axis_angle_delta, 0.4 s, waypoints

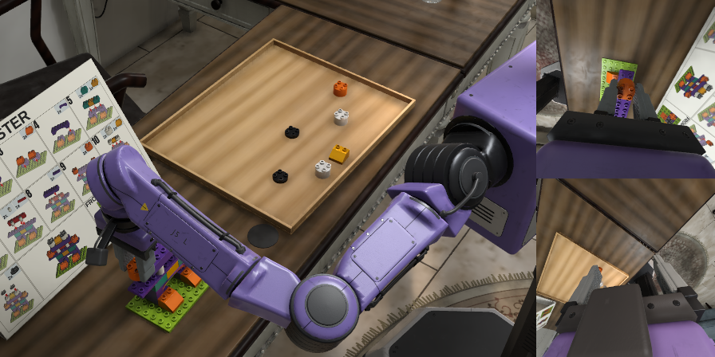R 594 -303 301, 0 0 -100, -52 -85 0, 94. L 368 622 127, 3 -1 -100, 97 25 3, 30. Camera -311 977 1069, 51 -49 -71, -69 -73 0

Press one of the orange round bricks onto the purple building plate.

right position: 0.0 0.0 0.0; rotation: 0.11 0.71 -0.69 0.1
left position: -0.2 0.1 -2.9; rotation: -0.54 -0.84 -0.04 4.5; gripper: 0.1
